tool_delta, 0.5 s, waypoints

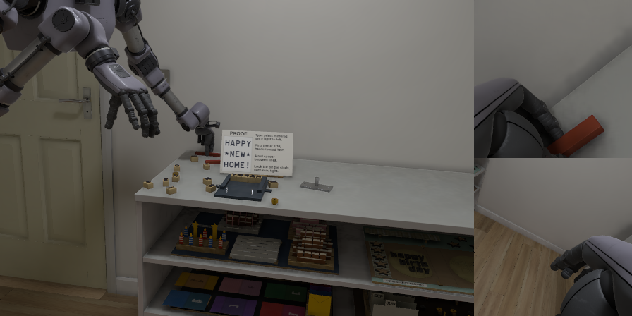R -221 213 1016, 0 100 0, 91 0 -42, 96, tips 15 -12 123, 26 105 124, 5 106 125, -16 106 122, -40 102 103. L -109 543 2094, 0 100 0, -22 0 -98, 15, tips 15 -31 125, 22 -61 125, 5 -61 126, -11 -40 66, -27 -38 60. Base. Camera 558, 1 26 97, 100 -4 0

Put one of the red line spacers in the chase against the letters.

R500500500 L496583464500499499485t501485495i499507498m500505496r500500495l500500497 B500500500
